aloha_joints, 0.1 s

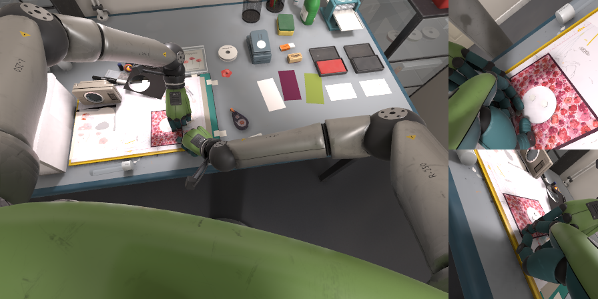R joints 62 4 -117 94 7 -44 70, 370 174 1, 16 8 -98, 46 88 15, 0, tips 32 78 94, 29 110 121, 6 40 64, -10 38 59, -22 37 55. L joints 77 32 -125 64 -55 76 43, 456 270 -2, -2 9 -100, 93 36 1, 5, tips 18 -32 106, 18 -61 107, 6 -44 74, -10 -40 66, -21 -39 60. Camera 107 14 681, 39 9 -92, 23 -97 0
[1.340, 0.553, -2.177, 1.124, -0.958, 1.327, 0.747, 0.05, 0.018, -0.032, 0.106, 0.018, -0.061, 0.107, 0.006, -0.044, 0.074, -0.010, -0.040, 0.066, -0.021, -0.039, 0.060, 1.088, 0.075, -2.046, 1.637, 0.125, -0.766, 1.224, 0.00, 0.032, 0.078, 0.094, 0.029, 0.110, 0.121, 0.006, 0.040, 0.064, -0.010, 0.038, 0.059, -0.022, 0.037, 0.055]

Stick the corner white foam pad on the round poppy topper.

[1.340, 0.553, -2.176, 1.124, -0.958, 1.327, 0.747, 0.05, 0.018, -0.033, 0.107, 0.018, -0.061, 0.108, 0.006, -0.044, 0.075, -0.010, -0.041, 0.065, -0.021, -0.039, 0.059, 1.088, 0.074, -2.046, 1.637, 0.126, -0.766, 1.223, 0.00, 0.032, 0.078, 0.094, 0.028, 0.109, 0.122, 0.006, 0.040, 0.064, -0.010, 0.038, 0.059, -0.022, 0.038, 0.056]
